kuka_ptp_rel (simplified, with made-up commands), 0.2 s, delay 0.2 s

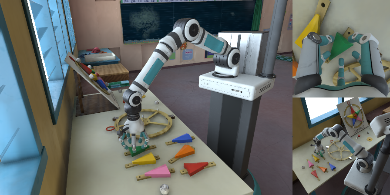R joints 9 55 81 -1 42 121, 679 -98 42, 2 -1 -100, -63 -77 -1, 67, tips 0 -42 147, 39 -13 147, 24 33 147, -24 33 146, -39 -13 147. Torso joints 705. Base. Camera 1126 566 610, -58 -72 -37, -77 64 -5

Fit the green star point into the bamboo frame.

PTP_REL {A1 -0.08, A2 1.15, A3 -0.99, A4 -0.01, A5 -0.16, A6 0.08}
GRIP(80.5)
